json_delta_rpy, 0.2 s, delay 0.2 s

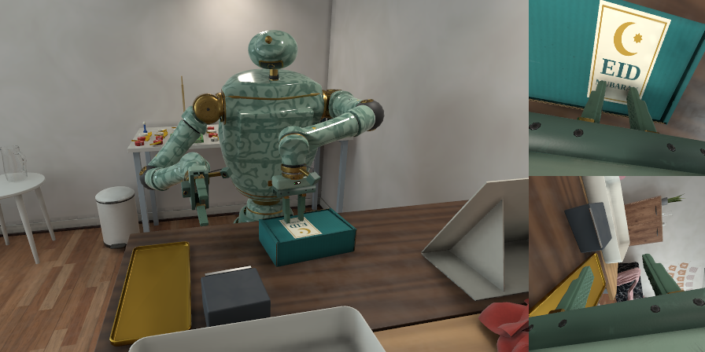R 589 -292 153, 98 6 -20, 20 2 98, 70. L 542 -44 80, 8 1 -100, 10 -99 0, 30. Base. Camera 1374 -312 518, -92 20 -34, 22 98 0

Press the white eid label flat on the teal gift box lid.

{"left": {"position": {"x": 0.7, "y": 19.0, "z": 20.9}, "rotation": {"roll": 1.2, "pitch": -1.9, "yaw": -5.0}, "grip": 0.40}}
